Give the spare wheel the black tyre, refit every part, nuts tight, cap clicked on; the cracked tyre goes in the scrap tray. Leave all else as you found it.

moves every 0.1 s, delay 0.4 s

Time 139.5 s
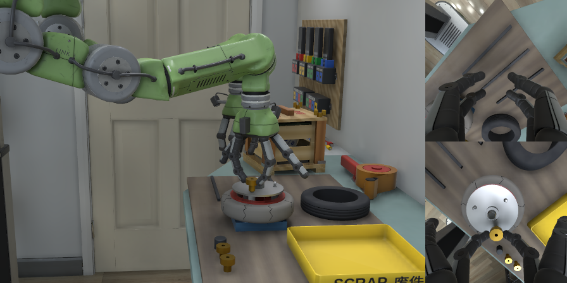C513 R526582518504600505581500441126t519401631i518604628m482520648r482479648e456524478 L520584580499600500564500577039t518528647i518473646m482473647r482527646e446538567

Rm500498499
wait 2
R501498497500525500500
R504497494500550500500
R504498492500562500500
R502499491500562500500
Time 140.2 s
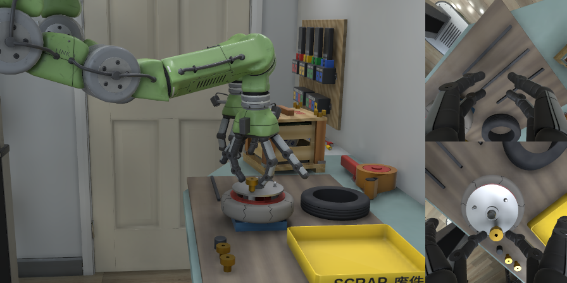C513 R526582518504600505581500441126t519401631i518604628m482525647r482475647e456524478 L520584580499600500564500577039t518528647i518473646m482473647r482527646e446538567

R499499491500563500500
R498499491500563500500
R496500491500562500500
R494500492499562500500
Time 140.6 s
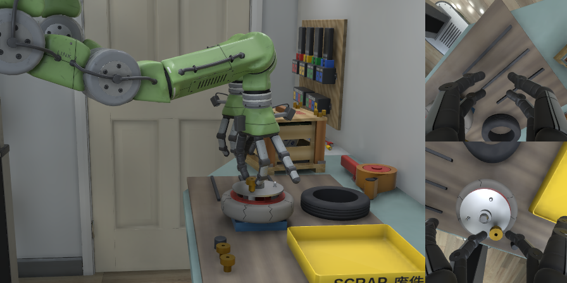C513 R528581516506600502537500407126t519401631i518604628m482525647r482475647e456526478 L520584580499600500564500577039t518528647i518473646m482473647r482527646e446538567

R493499494499563500500
R492499495500563500500
R491500497500562500500
R490500498500562501500
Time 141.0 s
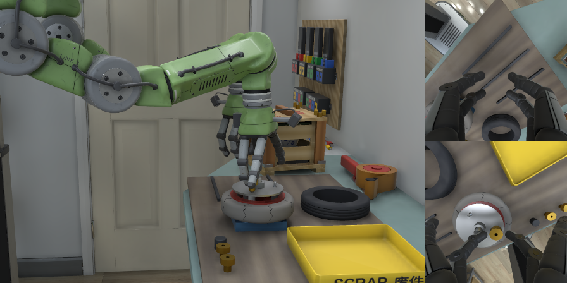C513 R528581512506600497450500413126t519401631i518604628m482525647r482475647e456529478 L520584580499600500564500577039t518528647i518473646m482473647r482527646e446538567

R490499501500562501500
R491499502500563500500
R492500504499562500500
R493500506500562501500
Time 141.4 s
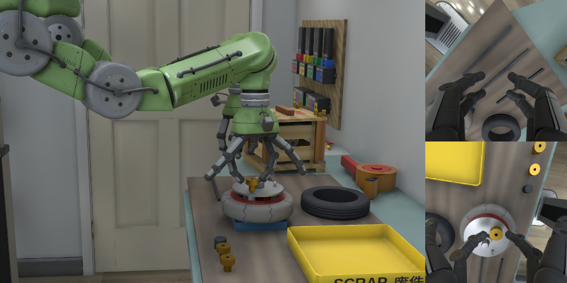C513 R524581510501600493401500485126t519401631i518604628m482525647r482475647e456532478 L520584580499600500564500577039t518528647i518473646m482473647r482527646e446538567

R494500507500562501500
R497499507500562500500e504506501
R499499508500562500500e502505501
R500499508500563500500
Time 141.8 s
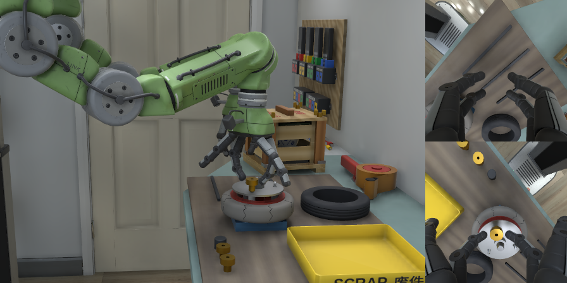C513 R521581511496600495426500568126t519401631i518604628m482525647r482475647e457535479 L520584580499600500564500577039t518528647i518473646m482473647r482527646e446538567

R501499508500563500500
R504499507500562500500
R505502505500562500500
R506503504500558500500
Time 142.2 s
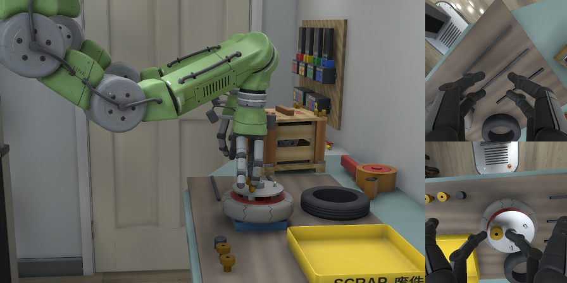C513 R520581515493600500506500600126t519401631i518604628m482525647r482475647e458538479 L520584580500600500564500577039t518528647i518473646m482473647r482527646e446539567

R503502502500538500500
R501499500501515500500
hold
R499499499
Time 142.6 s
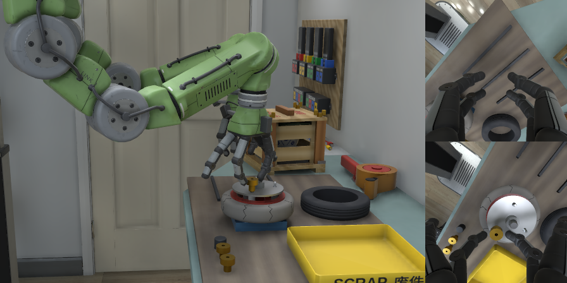C513 R521582518496600505582500558126t519401631i518604628m482525647r482475647e459543480 L520584580500600500564500577039t518528647i518473646m482473647r482527646e446539567

Rm500492499r500509499
Rm500491500r500510500
Rm500491500
Rm500491499r500507499
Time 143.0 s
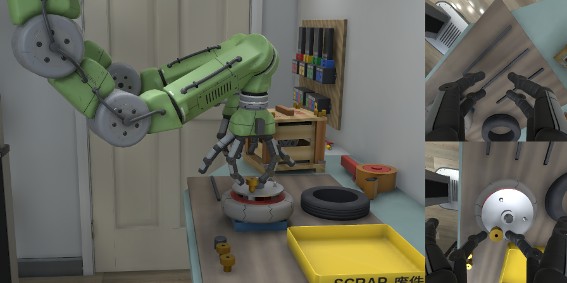C513 R523582518498600507596500527126t519401631i518604628m482525647r482475647e459544480 L520584580499600500564500577039t518528647i518473646m482473647r482527646e446539567

Rm500490498r500512497
Rm500489498
hold
hold
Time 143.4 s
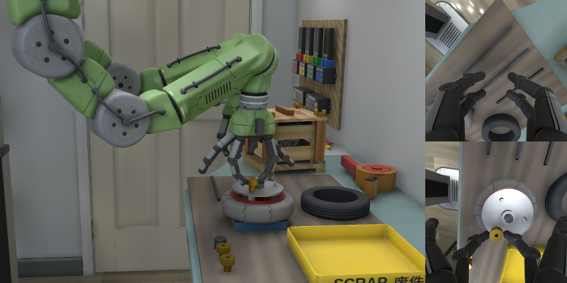C513 R523582518498600507596500527126t519401631i518604628m482520648r482480648e459544480 L520584580499600500564500577039t518528647i518473646m482473647r482527646e446539567

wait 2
R496500498500475500500
R493500496500450500500
R492500494500438500500
R493500493500438500500
R495500491500438500500
R497500491500437500500
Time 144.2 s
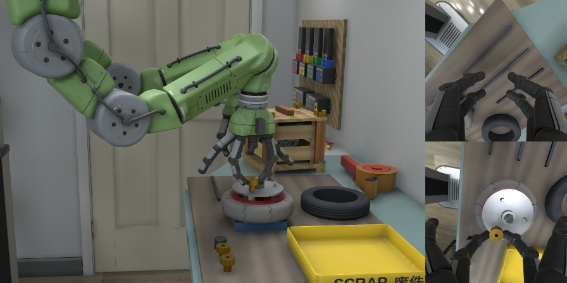C513 R522582518497600507592500538126t519401631i518604628m482519649r482481648e459544480 L520584580499600500564500577039t518528647i518473646m482473647r482527646e446539567

R499500491500437500500
R500500491500438500500
R502500491500438500500
R504501492500437500500
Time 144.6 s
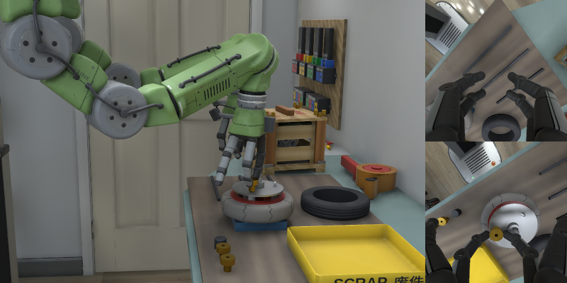C513 R520582515493600502529500596126t519401631i518604628m482519649r482481648e458540479 L520584580499600500564500577039t518528647i518473646m482473647r482527646e446539567

R506500494500437500500e499488499 Le501501500
R506500495500438500500
R507500497500437500500
R507501499500437499500
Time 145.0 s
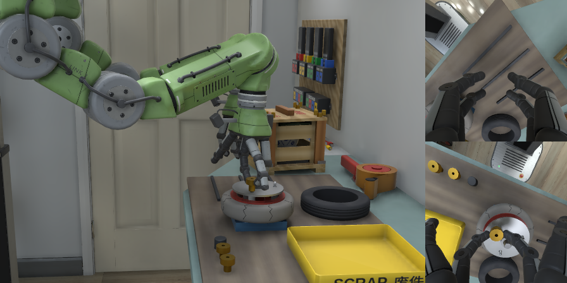C513 R520582512494600496443500582126t519401631i518604628m482519649r482481648e457536479 L520584580499600500564500577039t518528647i518473646m482473647r482527646e446539567

R507500501500438499500
R507500502500438500500
R506500504501438500500
R505500506501437499500
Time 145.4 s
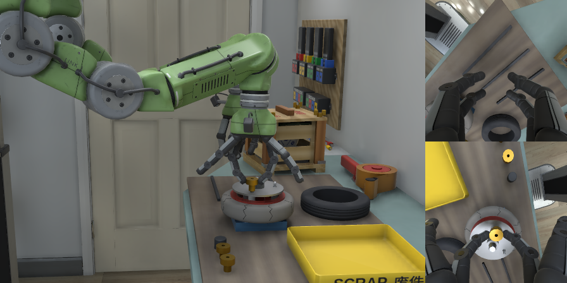C513 R523582510499600493400499507126t519401631i518604628m482519649r482481648e457531478 L520584580499600500564500577039t518528647i518473646m482473647r482527646e446539567

R503500507501437499500
R501500508500437499500
R499500508500437500500
R498499508501438500500
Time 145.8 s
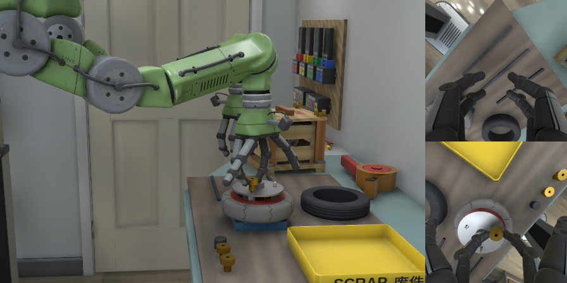C513 R527582511504600495432499427126t519401631i518604628m482519649r482480648e456529478 L520584580499600500564500577039t518528647i518473646m482473647r482527646e446539567

R496498507501438500500
R495497506501442499500
R495497503501462499500
R497497501500485500500
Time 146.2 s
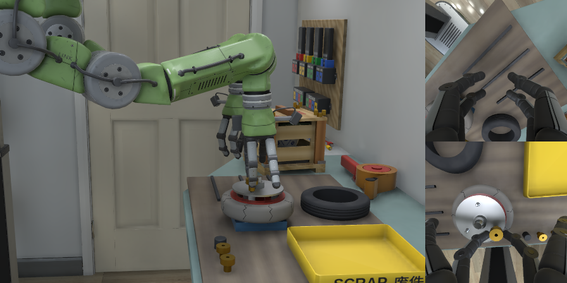C513 R528582515506600500515499401126t519401631i518604628m482519649r482481648e456527478 L520584580499600500564500577039t518528647i518473646m482473647r482527646e446539567

R499497500
hold
hold
R499494499 L500489495500501500500
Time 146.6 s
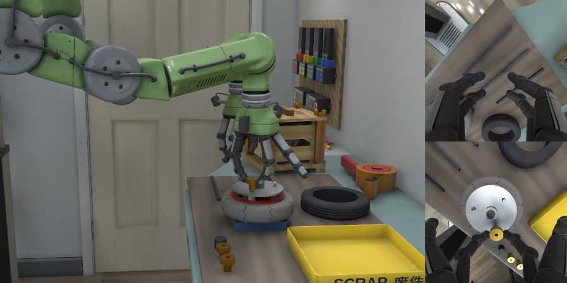C513 R526581518504600505579500439126t519401631i518604628m482519649r482481648e456524478 L520584580499600500564500577039t518528647i518473646m482473647r482527646e446539567

R499489497500502500500 L501480487500502500500
R498487489500510500500 L504482470500504500500
R497489478500521500500 L506492454500505500500
R495500460500537500500e485503485 L508497446500507500500e504498492
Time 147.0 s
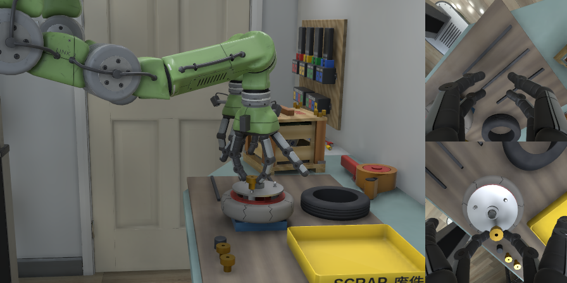C513 R526581518504600505581500441126t519401631i518604628m482519649r482481648e456524478 L520584580499600500564500577039t518528647i518473646m482473647r482527646e446539567

R494512446500550500500 L509499444500507500500
R492519439500557500500 L509499443500507500500
R491519438499558500500 L509499444500507500500
R488519438499558500500 L509499445499507500500
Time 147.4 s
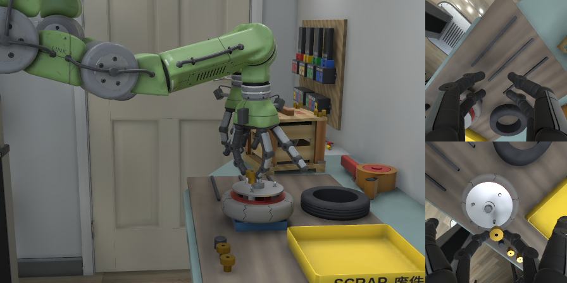C513 R526577514505600505571500430126t519401631i518604628m482519649r482481648e454523476 L522578569500600500567500574039t518528647i518473646m482473647r482527646e448536564

R487519439499558500500 L509500446499507499500
R485519440499558501500 L508501448499506499500
R483519441499559501500 L508502451499506500500
R482519442499558500500 L505508466499504500500
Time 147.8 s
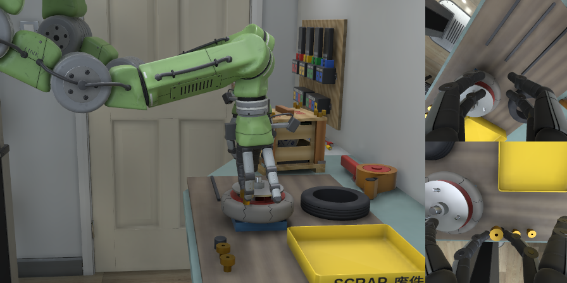C513 R523583490507600501502501400126t519401631i518604628m482519649r482481648e445528468 L526578546499600501575500567039t518528647i518473646m482473647r482527646e452534557

R482519445498556500500 L502514482499503499500
R486521459498543501500 L500511494
R491522476499527501500
R495518490499512500500 L499500502
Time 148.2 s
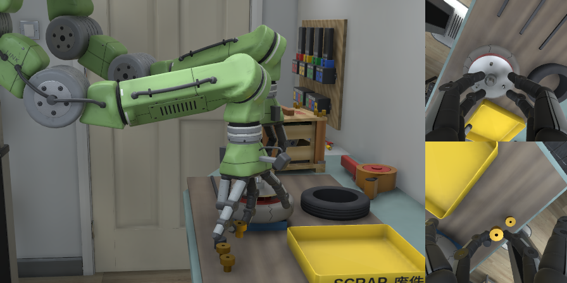C513 R517591465504600496427501431126t519401631i518604628m482519649r482481648e437533464 L529578524499600501580500559039t518528647i518473646m482473647r482527646e458531548

R498511497
R499505500
hold
hold
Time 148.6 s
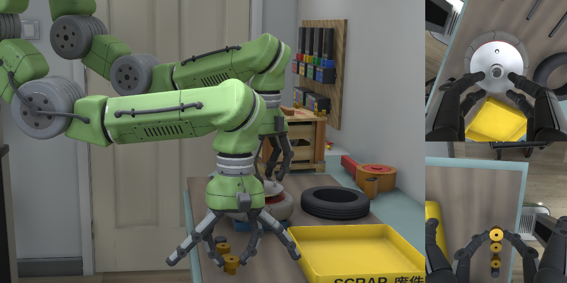C513 R511600447500600494401499487126t519401631i518604628m482519649r482481648e435537463 L530582519500600500582500557039t518528647i518473646m482473647r482527646e459532546

hold
hold
R499500501 L498499501
R499500502 L498499502
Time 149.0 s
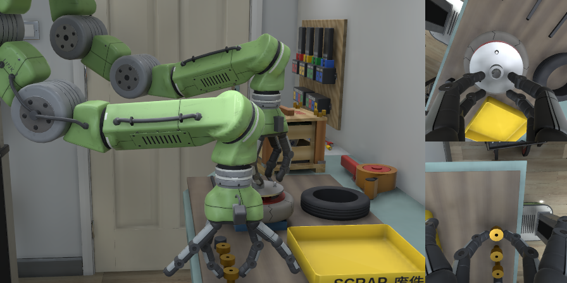C513 R511603446500600493401500490126t519401631i518604628m482519649r482481648e435538463 L530582519500600500582500557039t518528647i518473646m482473647r482527646e459532547

hold
hold
hold
Rm500506500r500494500
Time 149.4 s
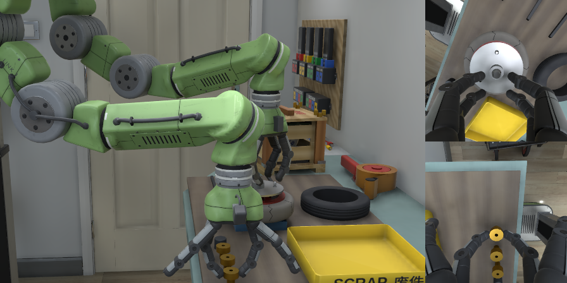C513 R511603446500600493401500490126t519401631i518604628m482519649r482481648e435538463 L530582519500600500582500557039t518528647i518473646m482473647r482527646e459532547

Rm500509500r500491500
Rm500509500r500491500
Rm500504500r500496500
Rm500499499r500501499
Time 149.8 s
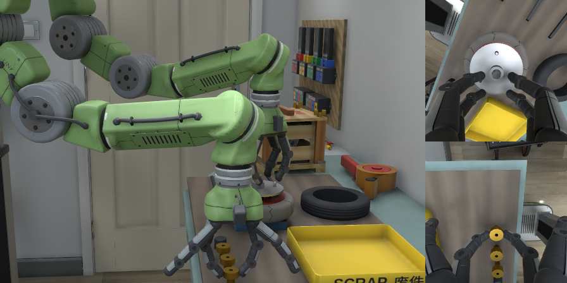C513 R511603446500600493401500490126t519401631i518604628m482519649r482481648e435538463 L530582519500600500582500557039t518528647i518473646m482473647r482527646e459532547

Rm500497498r500503499
hold
Rr500501499
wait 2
R499494501t500503502i500502498 L499505501t500494500i500505500m500505500r500495500
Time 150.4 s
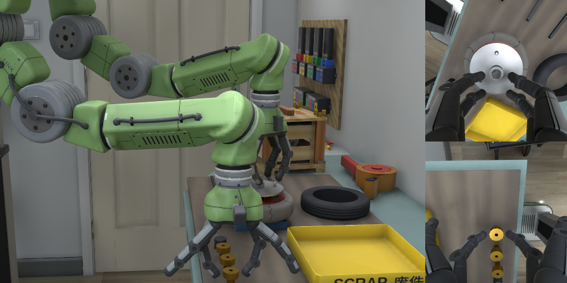C513 R511603446500600493401500490126t519401631i518604628m482525648r482475647e435539463 L530582519500600500582500557039t518528647i518473646m482473647r482527646e459532547

R500486501 L499510501
R504476501501500500500t500502502 L498511501t500494500i500505500m500505500r500495500
R510469501502500500500t500502502 L499508501t500494500i500505500m500505500r500495500
R519465502503501500500 L499505501500500500500t500494500i500505500m500505500r500495500
R524466502504500501500t500500501 Lt500494500i500505500m500505500r500495500
R522475502504500501500 Lt500500499i500500499m500505500r500495500
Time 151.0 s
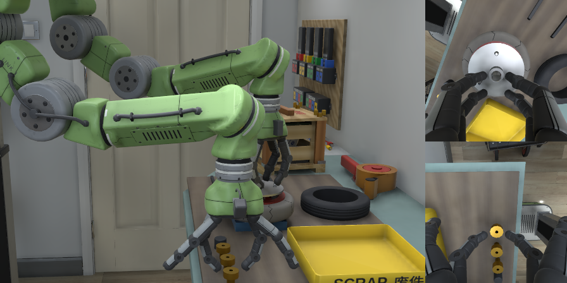C513 R511599447501600493401500490126t519404633i518605627m482524647r482476647e435538463 L530585519500600500582500557030t518522647i518477646m482477647r482523646e459533547

R515486501503500500500t500498499 Lm500505500r500495500
R506494502t500497497 Lm500505500r500495500
R501497501t500496497 L498500500i500499500m500505500r500495500
Rt500498499 Lm500505500r500495500
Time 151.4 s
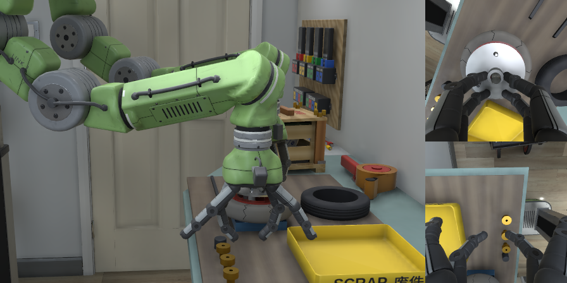C513 R520586447500600498401500490126t519405634i518606626m482524647r482476647e442533462 L530587520500600500582500557023t518518648i518479647m482483647r482518646e459534547

Lm500505500r500495500
Rt500498498 Lt500501500m500505500r500495500
Rt500496497 Lm500505500r500495500
Lm500502500r500498500
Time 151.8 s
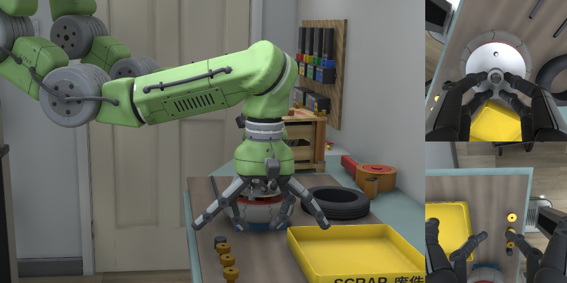C513 R522584447500600500400500490126t519401631i518606626m482524647r482475647e447532461 L530587519500600500582500557025t518519646i518478646m482488647r482512647e459534547

Lt500493498i500509498m500508496r500492496
Rt500499499 Lt500487495i500517494m500516491r500484491
Lt500484494i500522491m500521488r500479488
hold
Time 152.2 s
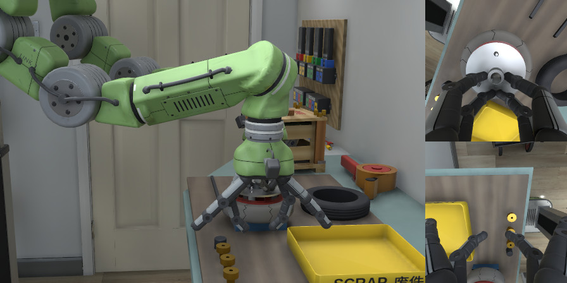C513 R522584447500600500401500490126t519397629i518606626m482524647r482475647e447532461 L530587519500600500582500557026t518520646i518478646m482493647r482507647e459534547

hold
R502494512500493500500t500535519i500463520 L499492501
R506490526500485500500t500541519i500457520 L499485501
R512491543500475500500t500534512i500464514 L499478501
R515496556500467500500t500517502i500482503 L499477503
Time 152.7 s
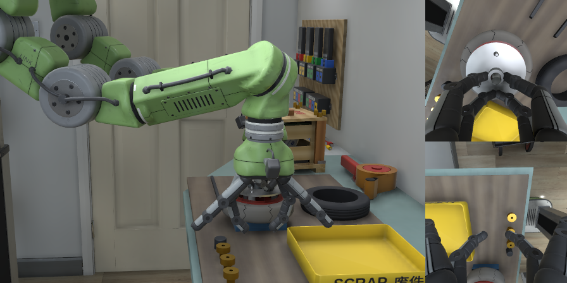C513 R522584447500600500401500490126t519396628i518606626m482524647r482476647e447532461 L530587519500600500582500557020t518517646i518481645m482495645r482505645e459534547

R517499564500462500500t500512500i500487501 L500480514
R517500566501461500500t500513500i500487500 L501487528
R516499567501461500500t500515500i500488500 L502500544
R516498567501461499500t500516500i500488500 L503510555
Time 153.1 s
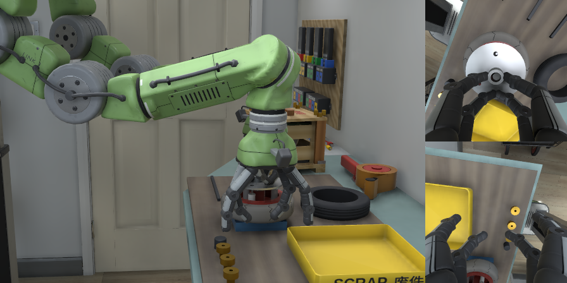C513 R525581457500600500404500471116t519434647i518567646m482524647r482475647e449530463 L530582519500600500582500557020t518517646i518481645m482495645r482505645e459532547

R515499568501461499500t500513500i500488500e525488525 L503516560
R515499568501462499500t500512500i500488500e527485528 L503516560
R513500567501462500500t500512500i500488500 L502516560
R512501562502464500500t500511500i500488500 L503515559
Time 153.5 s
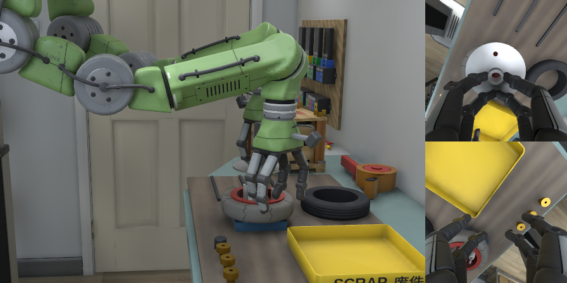C513 R533581483499600499434499425084t519451647i518551647m482524647r482475647e458527469 L531577530500600500582500557020t518517646i518481645m482495645r482505645e458531551

R508509544502475499500t500506500i500488500 L503515559
R504516524501486499500t500502499i500498499m500497499r500503499 L503516558
R500514508501494499500t500507498i500492498m500490497r500510497 L502519556
R500505501t500501500i500496500m500501500r500499500 L502521551
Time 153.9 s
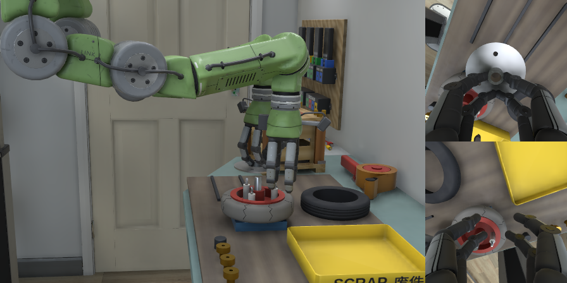C513 R539582511499600499483499401053t519468647i518537647m482524647r482475647e469522481 L533584555500600499582501557020t518517646i518481645m482495645r482505645e457536560

Rt500505499i500492499m500495498r500505499 L501525535
Rt500498501i500499501m500506501r500495502 L501527517
Ri500501501m500504501r500496501 L500521505
L499513500
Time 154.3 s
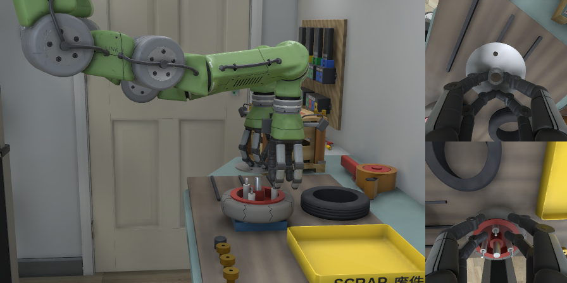C513 R542587524499600499509499400036t519476646i518528646m482521646r482479645e474520488 L535592579499600499582501557020t518517646i518481645m482495645r482505645e459538568

L499505498
hold
hold
hold
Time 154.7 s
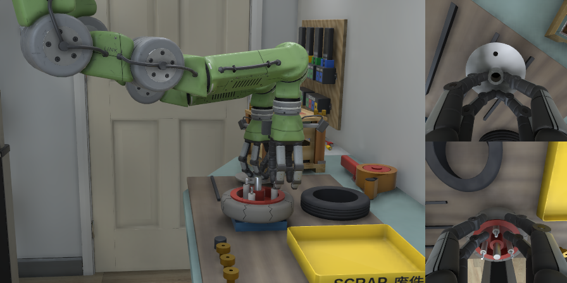C513 R542587524500600500509500400031t519477646i518523646m482522646r482478646e474521488 L535602590499600499582501557020t518517646i518481645m482495645r482505645e460539572

hold
hold
L500499498
R499499498
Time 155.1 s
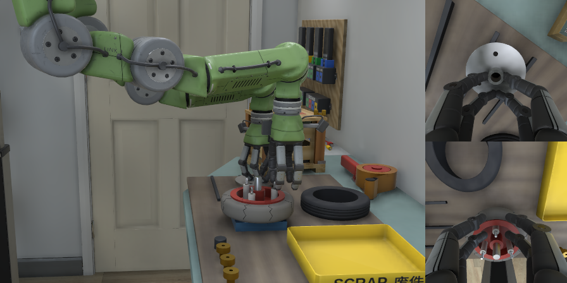C513 R542587524500600500509500400032t519476647i518524647m482524647r482476646e474521488 L535604589500600500582500557020t518517646i518481645m482495645r482505645e460540572

hold
L499498499
hold
L499499499
R498501499t500505500i500495500m500495500r500505500 Lt500493497i500511497m500510495r500489495
R497505499 L499500499t500501500i500501500m500501500r500499500
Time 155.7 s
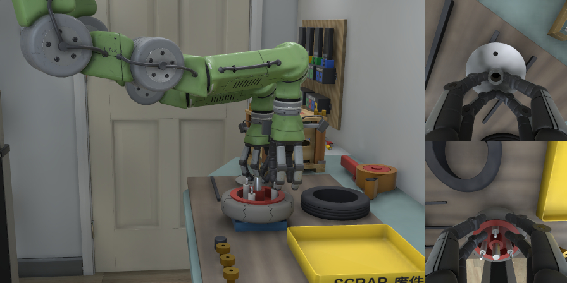C513 R542587524500600500509500400032t519476647i518524647m482524647r482476646e474521487 L536604589500600500582500557020t518517646i518481645m482495645r482505645e460539572

R497507500t500505500i500495500m500495500r500505500 Li500499500m500499500r500501500
R498507500t500505500i500495500m500495500r500505500 L499499499t500501500i500498500m500499500r500502500
R499506500t500505500i500495500m500495500r500505500 Lt500501500i500498500m500498500
R499505500t500505500i500495500m500495500r500505500 L499498499t500502500i500498500m500498500r500502500
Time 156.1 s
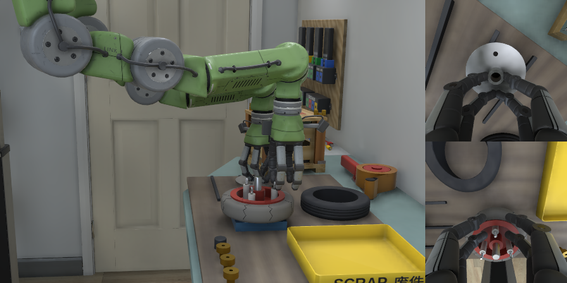C513 R542587524500600500509500400030t519477647i518523647m482523647r482476646e474521487 L536604589500600500582500557021t518517646i518481645m482495645r482506645e460539571

R499502499t500505500i500495500m500495500r500505500 L499493499t500509500i500491500m500487500r500513500
R499500499t500505500i500495500m500495500r500505500 L499484499t500514501i500485501m500477501r500522501
Rt500505500i500495500m500499500r500500499 L495474497500497500500t500517501i500483501m500475501r500525501
Rt500505500i500495500m500500499r500500499 L486468493500494500500t500510500i500489500m500482500
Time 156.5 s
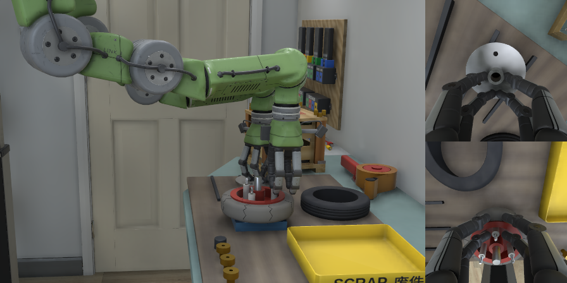C513 R542590524500600500509500400017t519484647i518517647m482517647r482483647e473522488 L536604589500600500582500557025t518520646i518478646m482493646r482508646e460539571

Rt500505500i500494500m500500499 L476467487500489500500t500503500i500496500
Rt500504500i500494500 L467467481500485501500i500501500
Rt500502499i500496498m500495499r500504499 L466474481500484501500i500503500r500502500
Rt500505497i500492495m500489497r500509497 L473484485500487501500
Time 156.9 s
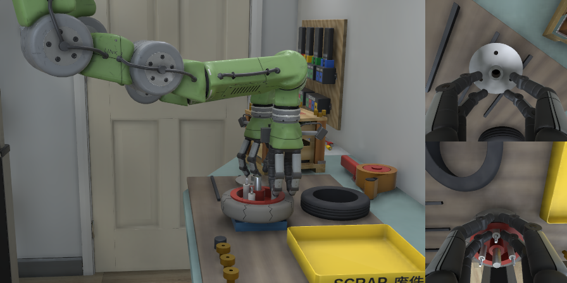C513 R542591524500600500509500400005t519490647i518511647m482514647r482485647e473522488 L535598589500600500581500559053t518534647i518465647m482473647r482527647e459539571

Rt500502498i500496497m500494498r500505498 L483493491500492501500
Rr500504499
L498500498
hold
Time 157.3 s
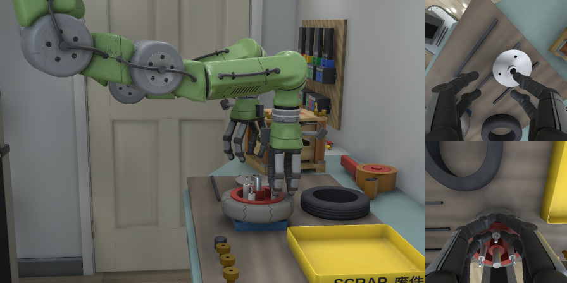C513 R541591524500600500509500400000t519494647i518507647m482514647r482485646e473522488 L524585583501600501569499572059t518537647i518462647m482464646r482536647e449538568

hold
R498499499
hold
R498499499 L498499500
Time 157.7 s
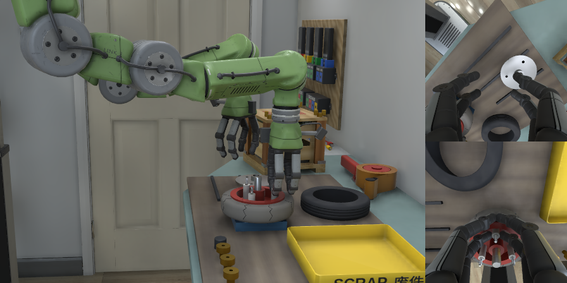C513 R542591524500600500509500400000t519494646i518507646m482512646r482485646e474522488 L520584580500600501564499577057t518537647i518463647m482464646r482536647e445538567

hold
hold
hold
R498488499
